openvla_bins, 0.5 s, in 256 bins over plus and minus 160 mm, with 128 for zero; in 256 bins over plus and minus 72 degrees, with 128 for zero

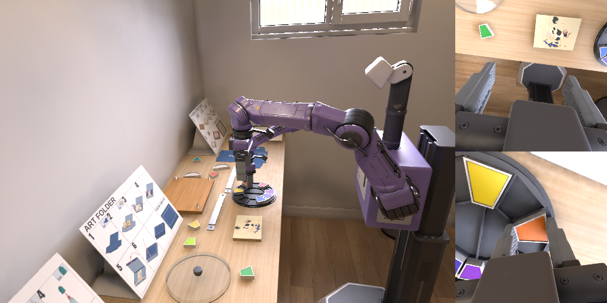R 102 158 1567, 5 91 41, -34 -37 87, 42. L 56 63 1074, 5 91 41, 23 -41 88, 94. Base. Camera 816, -6 -91 -41

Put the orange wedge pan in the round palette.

127 116 123 128 128 128 161 128 168 118 129 142 134 160 128 128 128
